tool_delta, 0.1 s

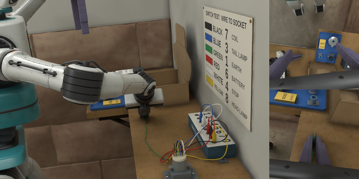R -13 490 1126, -4 71 71, 100 0 6, 11. L -214 156 1207, 0 100 0, -34 0 94, 128. Camera 507, -3 33 94, 100 10 0

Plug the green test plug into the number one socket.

R506502490500497498489 L500500500
